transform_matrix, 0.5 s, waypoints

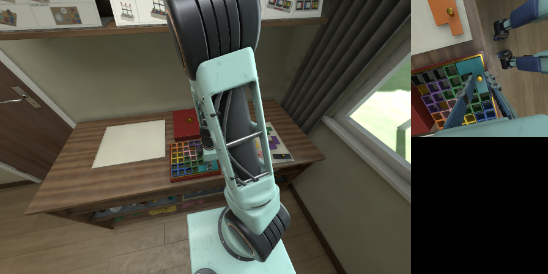R 339 43 87, 1 0 -100, -100 1 -1, 29. Base. Camera -4 121 734, 63 -12 -77, -18 -98 0
matrix: -0.008 -1.000 0.006 0.339 -1.000 0.008 0.001 0.043 -0.001 -0.006 -1.000 0.087; gripper: 0.029
base: 0.000 0.000 0.000

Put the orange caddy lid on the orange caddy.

matrix: -0.017 -1.000 0.011 0.348 -1.000 0.017 0.001 -0.035 -0.002 -0.011 -1.000 0.110
